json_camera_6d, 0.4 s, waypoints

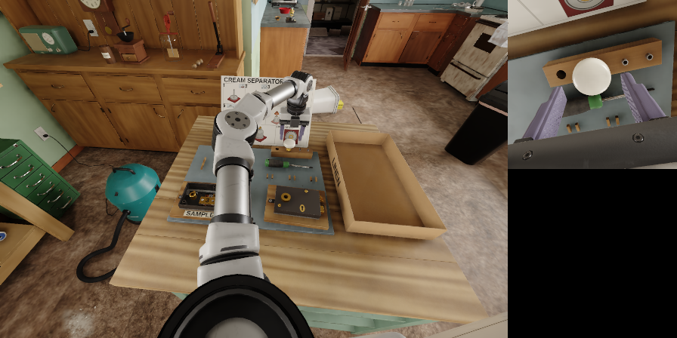R 154 -134 807, 0 68 74, 100 6 -6, 66. Base. Camera 612, 0 -69 -73
{"arm": {"position": [0.154, -0.134, 0.807], "rotation": [0.088, -0.733, 0.675, 0.996, 0.065, -0.060], "gripper": 0.066}, "base": [0.000, 0.000, 0.000]}

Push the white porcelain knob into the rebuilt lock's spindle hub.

{"arm": {"position": [0.154, -0.113, 0.833], "rotation": [0.080, -0.731, 0.677, 0.997, 0.058, -0.056], "gripper": 0.066}, "base": [0.000, 0.000, 0.000]}
